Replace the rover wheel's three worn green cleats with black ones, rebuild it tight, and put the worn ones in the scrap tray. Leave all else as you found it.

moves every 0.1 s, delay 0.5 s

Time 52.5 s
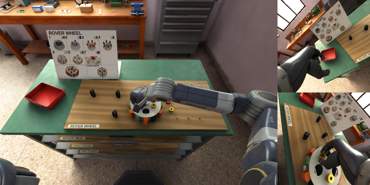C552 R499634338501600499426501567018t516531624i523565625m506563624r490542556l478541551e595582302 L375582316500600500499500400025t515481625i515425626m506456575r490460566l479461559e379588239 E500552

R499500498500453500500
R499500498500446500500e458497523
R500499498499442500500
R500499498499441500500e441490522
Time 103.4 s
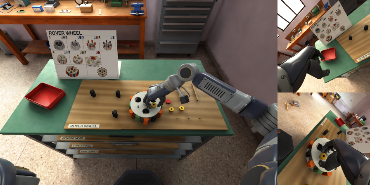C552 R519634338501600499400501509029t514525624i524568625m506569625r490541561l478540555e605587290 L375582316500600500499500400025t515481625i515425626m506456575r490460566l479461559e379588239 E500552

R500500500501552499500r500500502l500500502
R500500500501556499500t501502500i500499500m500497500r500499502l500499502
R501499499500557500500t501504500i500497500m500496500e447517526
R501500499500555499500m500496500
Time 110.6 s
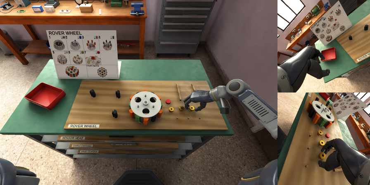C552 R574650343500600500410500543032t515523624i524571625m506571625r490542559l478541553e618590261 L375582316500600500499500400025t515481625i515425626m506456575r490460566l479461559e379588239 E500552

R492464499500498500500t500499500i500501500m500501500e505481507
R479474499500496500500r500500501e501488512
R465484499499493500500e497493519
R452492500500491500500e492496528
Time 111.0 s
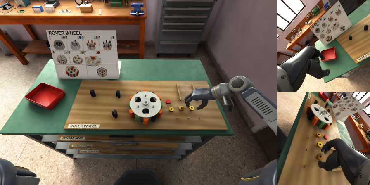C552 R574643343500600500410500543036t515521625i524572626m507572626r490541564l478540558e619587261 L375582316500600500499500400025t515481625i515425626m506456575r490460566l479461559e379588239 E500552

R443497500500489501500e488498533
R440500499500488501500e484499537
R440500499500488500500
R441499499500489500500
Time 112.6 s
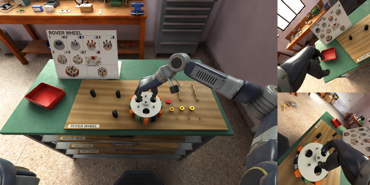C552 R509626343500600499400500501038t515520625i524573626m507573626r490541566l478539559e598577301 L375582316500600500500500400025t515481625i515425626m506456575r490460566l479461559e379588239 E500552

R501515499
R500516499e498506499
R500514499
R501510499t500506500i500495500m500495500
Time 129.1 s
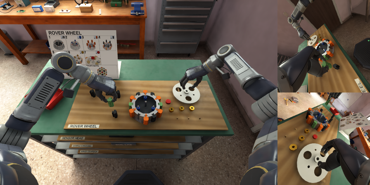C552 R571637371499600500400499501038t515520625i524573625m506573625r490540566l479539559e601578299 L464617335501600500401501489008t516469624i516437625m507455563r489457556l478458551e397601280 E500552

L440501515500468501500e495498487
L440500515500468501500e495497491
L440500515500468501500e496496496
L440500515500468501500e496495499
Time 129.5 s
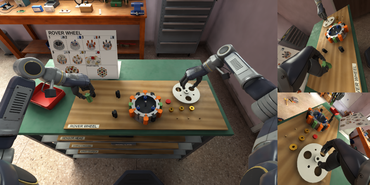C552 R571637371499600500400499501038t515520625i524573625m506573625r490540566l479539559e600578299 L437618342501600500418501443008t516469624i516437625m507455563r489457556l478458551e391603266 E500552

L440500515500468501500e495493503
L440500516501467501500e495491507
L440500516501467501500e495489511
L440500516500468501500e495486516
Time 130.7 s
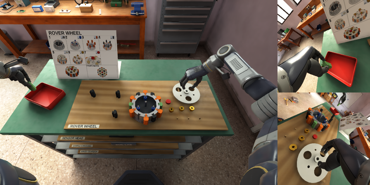C552 R571637371499600500400499501038t515520625i524573625m506573625r490540566l479539559e601578299 L356620363501600499550499414008t516469624i516437625m507455563r489457556l478458551e385593268 E500552

hold
hold
hold
hold
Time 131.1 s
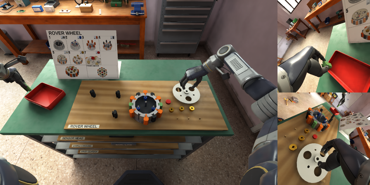C552 R571637371499600500400499501038t515520625i524573625m506573625r490540566l479539559e601578298 L348625366500600500564500423008t516469624i516437625m507455563r489457556l478458551e386592271 E500552

hold
L502498499
hold
Lt501482494
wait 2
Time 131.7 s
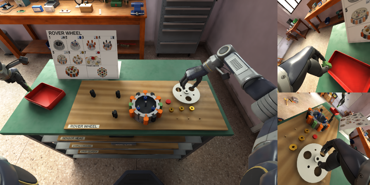C552 R571637371499600500400499501038t515520625i524573625m506573625r490540566l479539559e600578299 L348626366500600500563500423008t516469624i516437625m507455563r489457556l478458551e386593272 E500552

L503505500
L504513501
L505523502
L505531502
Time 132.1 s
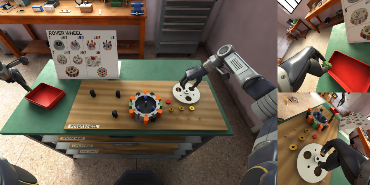C552 R571637371499600500400499501038t515520625i524573625m506573625r490540566l479539559e600578299 L348626366500600500563500423008t516469624i516437625m507455563r489457556l478458551e386593272 E500552

L503530501
L501525499
L501517498
L501509499t501486496i502514496
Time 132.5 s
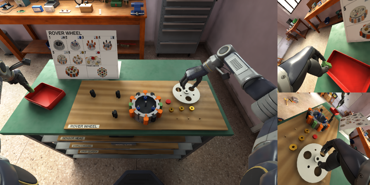C552 R571637371499600500400499501038t515520625i524573625m506573625r490540566l479539559e600578299 L349630367500600500563500423008t516469624i516437625m507455563r489457556l478458551e387594272 E500552

L501503499t500495499i500505499
L501501499t500501500i500499500
L500500499t500502500i500498500
Lt500503500i500497500
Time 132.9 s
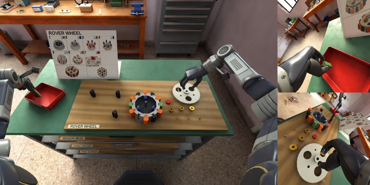C552 R571637371499600500400499501038t515520625i524573625m506573625r490540566l479539559e601578298 L350642367500600500563500423008t516469624i516437625m507455563r489457556l478458551e390599272 E500552

Lt500504500i500496500
Lt500506500i500495500m500501505r500502504l501502502
Lm500501506r500501503l501502503
Lm500500506r500502507l501502506
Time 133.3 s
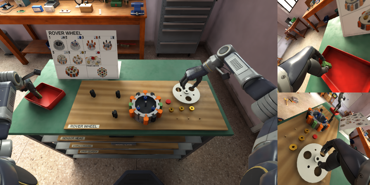C552 R571637371499600500400499501038t515520625i524573625m506573625r490540566l479539559e600578299 L350644367500600500563500423010t516471624i515435625m507455563r489457556l478458551e391600272 E500552

Lm500500506r500500504
L501493499m500500505r500500502e496495500
L501485499t500502500i500499500m500501504r500500502l500500502
L503475498m500500502l500500502
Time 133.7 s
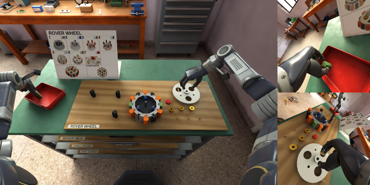C552 R571637371499600500400499501038t515520625i524573625m506573625r490540566l479539559e600578299 L350644367500600500563500423018t515476624i515430625m507456565r490458558l478459552e391600272 E500552

L507468496500501500500r500500502
L522473492500504500500r500500502
L540485488500507500500
L552495485500508500500r500501501e506516483
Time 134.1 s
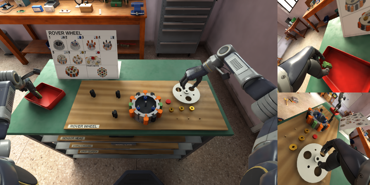C552 R571637371499600500400499501038t515520625i524573625m506573625r490540566l479539559e601578299 L350642367500600500563500423020t515478624i515428625m507456572r490459562l479461557e390599271 E500552

L557499483500509500500e508517483
L560500482499510499500e511519485
L561501482499511499500e512518488
L560501483499511499500e512516490
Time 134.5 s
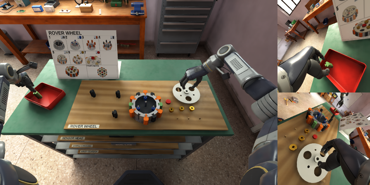C552 R571637371499600500400499501038t515520625i524573625m506573625r490540566l479539559e601578299 L357631365499600500560501420022t515479624i515427625m507456574r490459565l478461559e389598269 E500552

L560501483499510499500e513515493
L560502482500510500500e513514494
L560501482500510500500e513512496
L560501483499511499500e513511500
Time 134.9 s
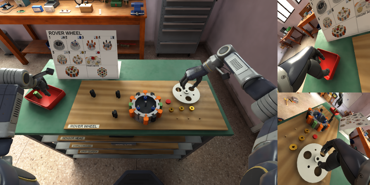C552 R571637371499600500400499501038t515520625i524573625m506573625r490540566l479539559e600578299 L382631358499600501548501412022t515479624i515427625m507456574r490460566l478461559e392606261 E500552

L560501483499511499500e513509503
L559501483500510500500e513508505
L559501483500510500500e513507508
L559501482499510499500e512506511
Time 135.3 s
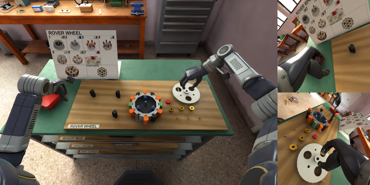C552 R571637371499600500400499501038t515520625i524573625m506573625r490540566l479539559e600578299 L408631350499600501534501406022t515479624i515427625m507456574r490460566l478461559e398613257 E500552

L558500482499510499500e512505515
L555500483500510500500e512504517
L550501485500509500500e512502518
L536501489500506500500e509501515
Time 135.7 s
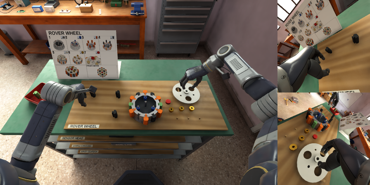C552 R571637371499600500400499501038t515520625i524573625m506573625r490540566l479539559e600578299 L435632343499600501519501402022t515479624i515427625m507456574r490460566l478461559e404618257 E500552

L522500493500504499500
L510500496
L503500498
L501500498500500500500
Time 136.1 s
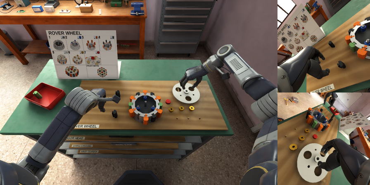C552 R571637371499600500400499501038t515520625i524573625m506573625r490540566l479539559e600578299 L460632336499600500504500400022t515479624i515427625m507456574r490460566l478461559e410620263 E500552

hold
hold
hold
hold
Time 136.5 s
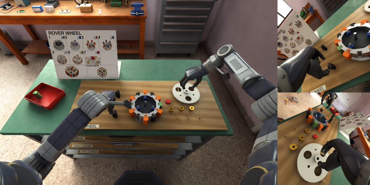C552 R571637371499600500400499501038t515520625i524573625m506573625r490540566l479539559e600578299 L468632333500600500499500400022t515479624i515427625m507456574r490460566l478461559e413621267 E500552

hold
L498500499
hold
L499500499
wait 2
L500506499t500499500i500502500
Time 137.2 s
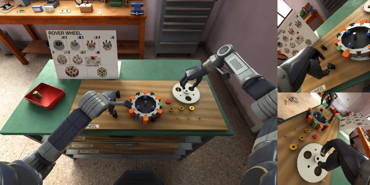C552 R571637371499600500400499501038t515520625i524573625m506573625r490540566l479539559e600578299 L469632333500600500499500400022t515479624i515427625m507456574r490460566l478461559e413621267 E500552

L500512499500501500500t500492499i501508498m500500499r500500499l501500499
L500516499t500497500i500504499m499500500r501500500l501500500
L501517499t500491498i501509498m500500498r500500498l500500499
L501515499t499503501i499496501m500500501r500500501l500500501
L500511499t499499501i499499501
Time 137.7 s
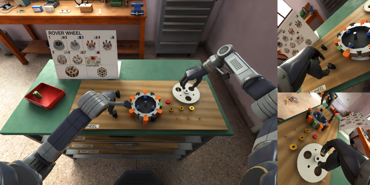C552 R571637371499600500400499501038t515520625i524573625m506573625r490540566l479539559e600578299 L468633333500600500499500400022t515479624i515427625m507456574r490460566l478461559e413621267 E500552

L499506499t500499501i499495501
L499502499t500496500
Lt500495500
Lt500495500
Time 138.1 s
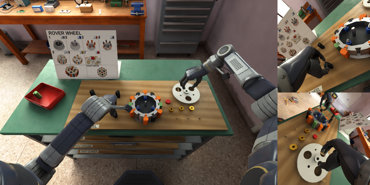C552 R571637371499600500400499501038t515520625i524573625m506573625r490540566l479539559e600578299 L469640333500600500498500400011t515473623i516435624m506456573r490460565l479461559e414623262 E500552

Li500499500
Lt500496500
Lt500496500
Lt500496500
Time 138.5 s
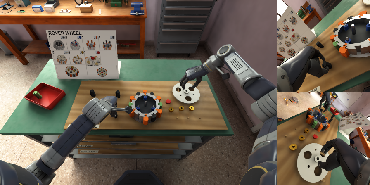C552 R571637371499600500400499501038t515520625i524573625m506573625r490540566l479539559e600578299 L469642333500600500498500400013t515472624i515430625m507456574r490460566l479461560e414624259 E500552

Lt500497499i500504500
Lt501491497i501512498m500500498r500500498l500500498
L499499499t502484494i503519495m500500497r500500497l501500497
L499493499t502482493i503519494m500500497
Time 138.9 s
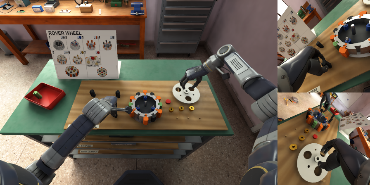C552 R571637371499600500400499501038t515520625i524573625m506573625r490540566l479539559e600578299 L469642333500600500498500400009t515467624i515429625m507456574r490460566l479461560e414624259 E500552

L500483499t502481493i503519495m500500497r500500497l501499497e497495514
L500470499i502518495m500500497r500500497e495491525
L500461499500501500500m500500497l500500498e495487532
L503463498501508500500m500500497r500500497l500500498e493486528
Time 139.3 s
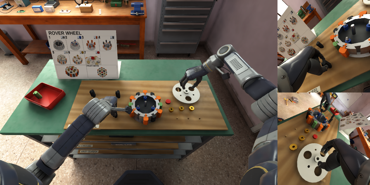C552 R571637371499600500400499501038t515520625i524573625m506573625r490540566l479539559e600578299 L469642333500600500498500400006t515465624i515431625m507456573r490460565l479461559e414624259 E500552

L507472497502518500500
L513485496503530499500m500500497r500499497l500499498
L517495494504541498500
L518499493505545497500m500500497r500499498l500499498
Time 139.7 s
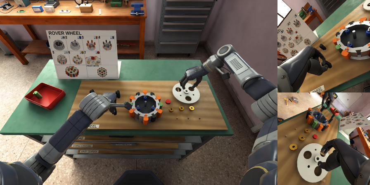C552 R571637371499600500400499501038t515520625i524573625m506573625r490540566l479539559e600578299 L469633333500600500498500400005t515465624i516432625m507456569r490460561l479460555e413622265 E500552

L519500494505546496500
L519501495503546495500
L518500496502546495500m500499499r499499499l500499499
L519500496502546494500
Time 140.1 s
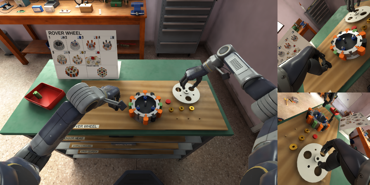C552 R571637371499600500400499501038t515520625i524573625m506573625r490540566l479539559e600578299 L474623332501600504464504407005t515465624i516432625m507456566r490459558l479460553e409617272 E500552

L519500495501546494500
L519500495500546494500
L519500496499544494500
L516502496499536495500e521483536
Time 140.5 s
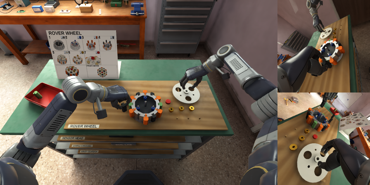C552 R571637371499600500400499501038t515520625i524573625m506573625r490540566l479539559e600578299 L482623330509599505413511452005t515465624i516432625m507456563r490459557l478459551e403613271 E500552

L512504497499526496500e518487526
L506507498499514498500
L501508498500505499500
L499506498
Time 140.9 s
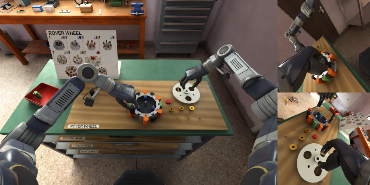C552 R571637371499600500400499501038t515520625i524573625m506573625r490540566l479539559e600578299 L491623328519598496404519520006t515465624i516432625m507455563r490458556l478458551e405605285 E500552

L499503499
L500501499500500500500
L500500499
hold
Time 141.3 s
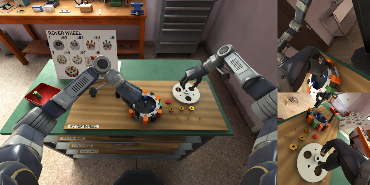C552 R571637371499600500400499501038t515520625i524573625m506573625r490540566l479539559e600578298 L496625327521597488417524550006t515465624i516432625m507455563r490458556l478458551e413600297 E500552

hold
L500499499501500500500
L501499499
L502500499502500500500
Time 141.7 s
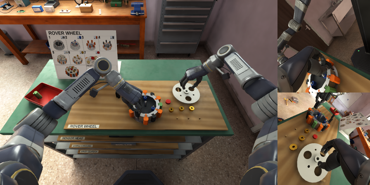C552 R571637371499600500400499501038t515520625i524573625m506573625r490540566l479539559e600578298 L496627327521597488417524550006t515465624i516432625m507455563r490458556l478458551e413601296 E500552

L501503499t504482493r500499499
L500504499
L499505499
L498504499
L497502500
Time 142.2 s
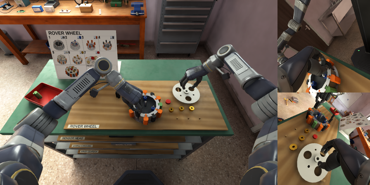C552 R571637371499600500400499501038t515520625i524573625m506573625r490540566l479539559e600578298 L496627327521597489417523551006t515465624i516432625m507455563r490458556l478458551e413601297 E500552

L496501501t501482493
L495501502
L497501501500500501500
L499502500501500503500
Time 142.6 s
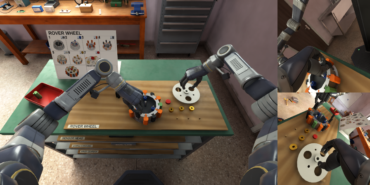C552 R571637371499600500400499501038t515520625i524573625m506573625r490540566l479539559e600578298 L497629327521597490417523551005t517464624i516432625m507455563r490457556l478458551e414602296 E500552

L501503499502500504500
L503503498503500504500
L503503497504500505500
L503503497503500505500
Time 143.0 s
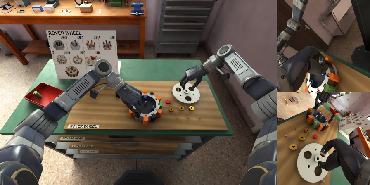C552 R571637371499600500400499501038t515520625i524573625m506573625r490540566l479539559e600578299 L495629328521597490417523551005t516464624i516432625m507455563r490457556l478458551e413602296 E500552

L503504497503500504500
L501505497502500503500
L500504498
L500505499
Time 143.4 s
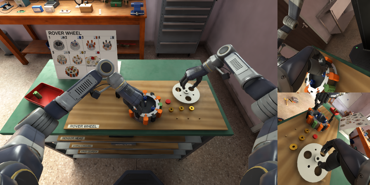C552 R571637371499600500400499501038t515520625i524573625m506573625r490540566l479539559e600578299 L496630327516599493416517552005t516464624i516432625m507455563r490457556l478458551e414601297 E500552

L499505499
L499505498
L499504499
L499504499e499499501
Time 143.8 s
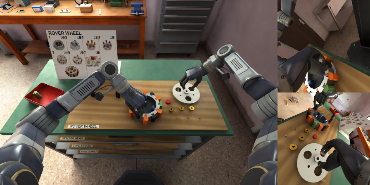C552 R571637371499600500400499501038t515520625i524573625m506573625r490540566l479539559e600578298 L497632327510599496415510552005t516464624i516432625m507455563r490457556l478458551e414600298 E500552

L500505499e499499501
L500505499
L499505499t501483494i502519494
L499505499
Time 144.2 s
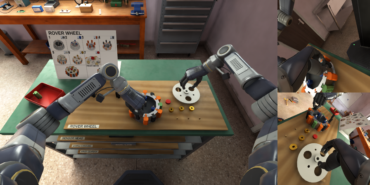C552 R571637371499600500400499501038t515520625i524573625m506573625r490540566l479539559e600578298 L497635327510599496415511552005t516464624i516432625m507455563r490457556l478458551e415601297 E500552

L499505499
L499505499
L499505499
L499505499
